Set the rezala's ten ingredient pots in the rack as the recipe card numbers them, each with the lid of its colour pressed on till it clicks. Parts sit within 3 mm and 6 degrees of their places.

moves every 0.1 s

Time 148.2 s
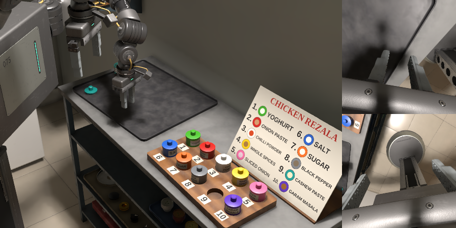C534 R444654541500600500473500404110e420574480 L456751647500600500445500417034e444656698

L464504549
L464504549e416499524
L463504550
L464504548
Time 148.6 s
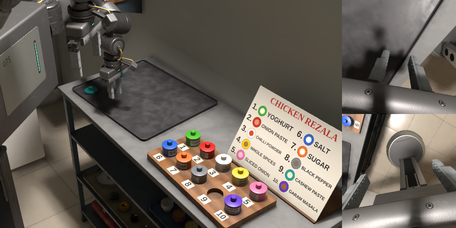C534 R444654541500600500473500404110e420573480 L442753666500600500445500417034e412655708

L463504549
L464504549e425497496
Re497499501 L464504550e430497491
L464504549e440497488
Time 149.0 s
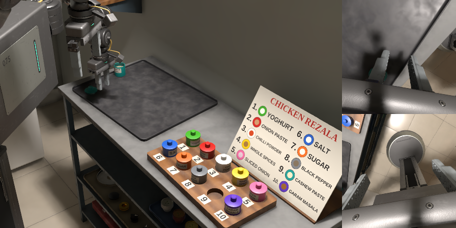C534 R444654541500600500473500404110e420573480 L428755686500600500445500417034e383654707

L463504550
L465503548
L470503541
L478503531
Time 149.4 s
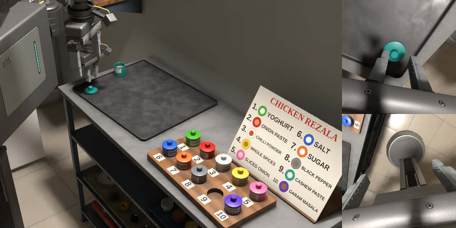C534 R444654541500600500473500404110e419573480 L415756703500600500445499417034e366651702

L487502517
hold
hold
hold
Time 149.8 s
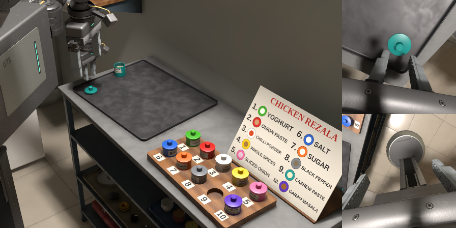C534 R444654541500600500473500404110e419573480 L412756706500600500445500417034e364651701

L500514499e499512500
L499528499
L500534499
L500528500
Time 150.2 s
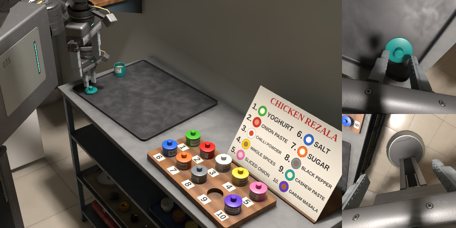C534 R444654541500600500473500404110e419573480 L412766705499600500445500417034e365657701

L500519500
L500512499
hold
hold
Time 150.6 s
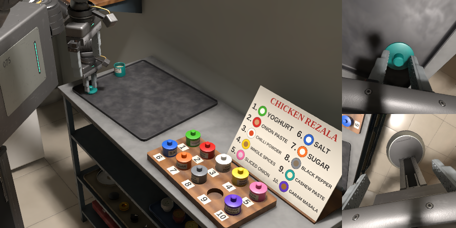C534 R444654540500600500473500404110e419573480 L412770705500600500445500417034e366660702

hold
hold
L500500500500500500466
hold
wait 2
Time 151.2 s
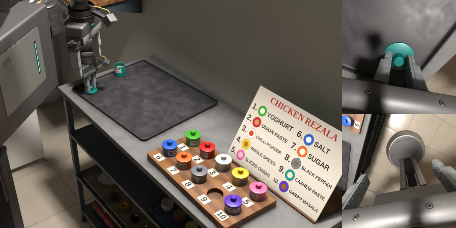C534 R444654541500600500473500404110e419573480 L412770705500600500445500417017e366660702

hold
hold
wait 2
L508493511
L516485523
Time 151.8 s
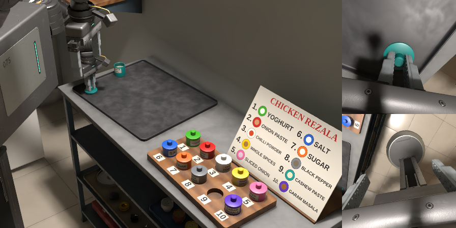C534 R444654541500600500473500404110e419573480 L413770706500600500445500417016e367660702

L526476535e521489508
L531473541
L534471545500500499500
L534471546
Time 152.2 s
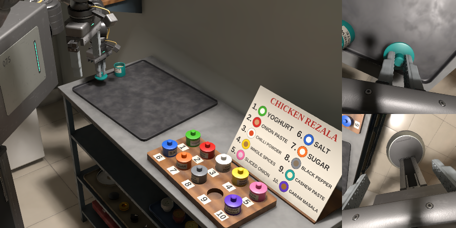C534 R444654541500600500473500404110e420573480 L424760721500600500445500417016e377655705

L534471546
L533473545
L529480538e537498505
L522488530e532499503
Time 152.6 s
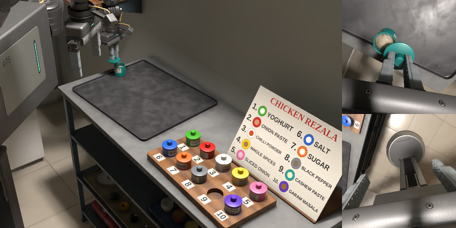C534 R444654541500600500473500404110e420573480 L436750738500600499445500417016e392651708

L512494517e518502501
L504497507e507501500
Le500500501
hold
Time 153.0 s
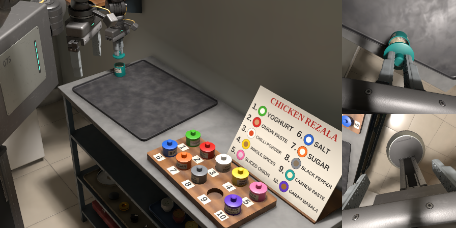C534 R444653541500600500473500404110e420573480 L440748743500600500445500417016e397652709

hold
hold
L501515500
L501528500
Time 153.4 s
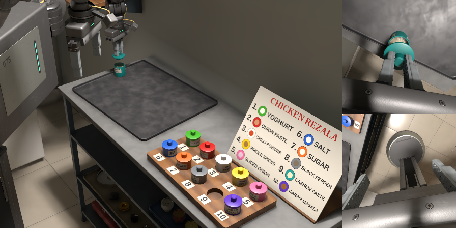C534 R444654541500600500473500404110e420573480 L440750743500600500445500417016e397652709

L501530500
L500521500
L500515500
L500513500
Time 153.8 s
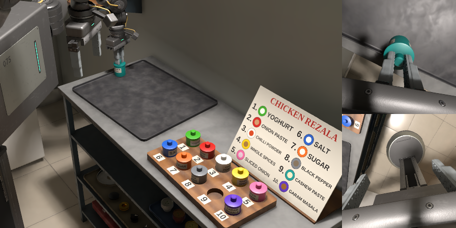C534 R445654541500600500473500404110e420573480 L440760743500600500445500417016e401655709

L500512499500501500500
L500514499
L500515500
L499514500
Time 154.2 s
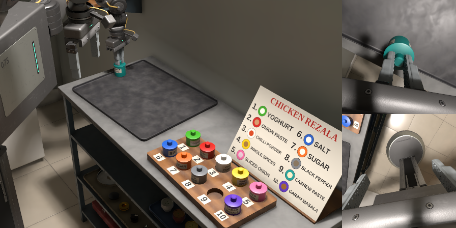C534 R444654539500600501473501404110e420573480 L440760743501600501444501417017e402656708

L499506500
L499496500
L499484500
L500473499
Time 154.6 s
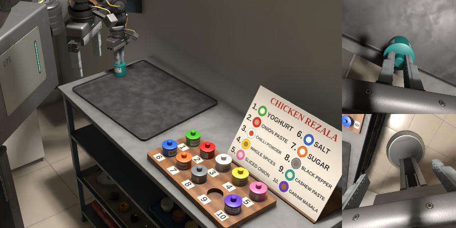C534 R445654541500600500473500404110e420573480 L440759743500600500444500417016e401655709

L499476498
Le496499501
hold
hold
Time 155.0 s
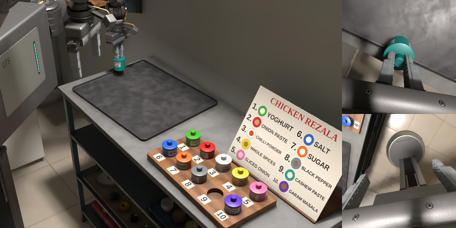C534 R444654540500600500473500404110e419573480 L440752742500600500444500417016e398653709

hold
hold
hold
L504489488
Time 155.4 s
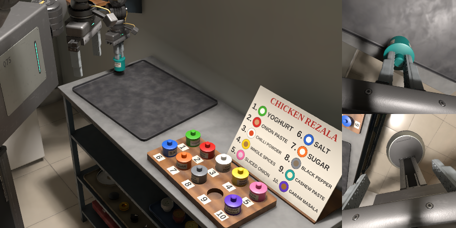C534 R444654541500600500473500404110e419573480 L440753743500600500444500417016e399653709

L510482477
L517480463
L522483452
L525487445e502494500
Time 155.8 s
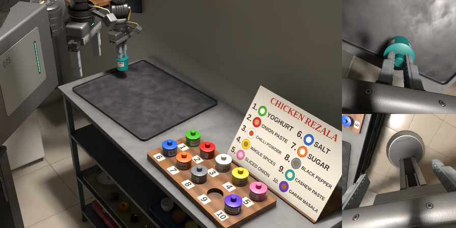C534 R444654541500600500473500404110e419573480 L446746731500600500444500417016e395651708

L526490443e510495500
L525493442
L525493443
L526495444e527496499
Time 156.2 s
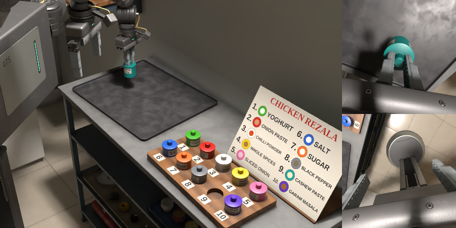C534 R444654540500600500473500404110e420573480 L456743709500600501444501417016e400650709

L526495444
L525496443
L526496442
L526497443
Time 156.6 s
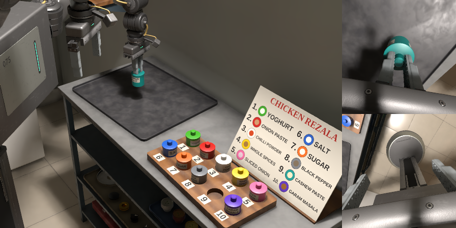C534 R444654541500600500473500404110e420573480 L466741687501600500444501417016e413650708

L525497443
L525497443
L525497444
L525497444
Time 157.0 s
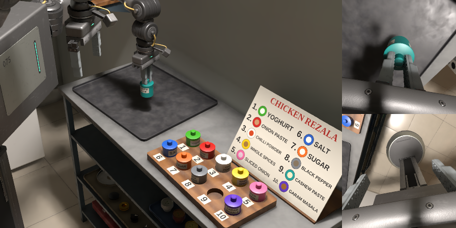C534 R444654541500600500473500404110e420573480 L476740666500600500444500417016e433653703

L526497444
L526497444e557503470
L526497443e557496465
L526497443e556487461
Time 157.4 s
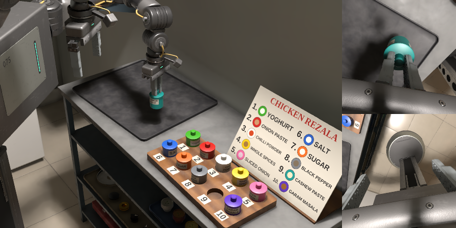C534 R444654541500600500473500404110e420573480 L486739644500600500444500417016e455654692

Re500500499 L525497443e554482455
L525496443e550477451
L525496444e545478449
L525496444
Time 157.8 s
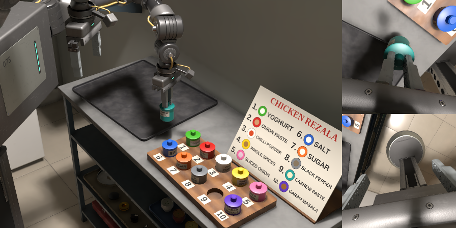C534 R444654541500600500473500404110e420573480 L496738622500600500444500417016e475647674

L526497444
L525497444
L525497443
L525497443
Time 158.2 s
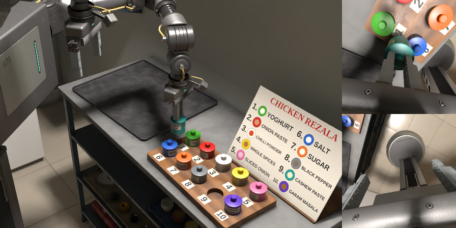C534 R444654541500600500473500404110e420573480 L506737601500600500444500417016e487645653

L526497443e520498443
L525497444e516490441
L525496444e512487437
L526496443e509493436
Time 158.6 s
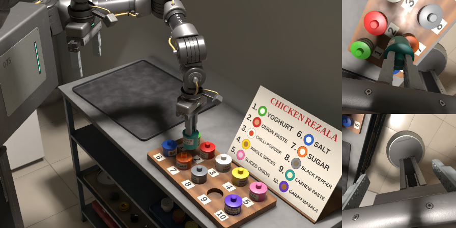C534 R445654541500600500473500404110e419573480 L516736579500600500444500417016e494643630

L526497443e505499435
L526498443
L525502445
L524509446
